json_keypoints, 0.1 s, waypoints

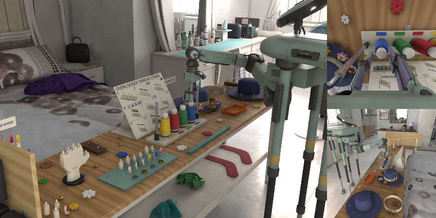R 705 121 174, -1 0 -100, -28 96 0, 42. Base. Camera -815 1465 786, 76 -57 -32, -60 -80 0
{"arm": {"points": [705.8, 121.7, 293.7, 713.2, 91.7, 173.7, 696.1, 150.8, 173.6]}, "base": [0.0, 0.0, 0.000]}

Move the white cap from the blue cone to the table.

{"arm": {"points": [710.5, 123.1, 269.7, 719.4, 92.9, 149.8, 701.2, 151.8, 149.5]}, "base": [0.1, 0.3, 0.000]}
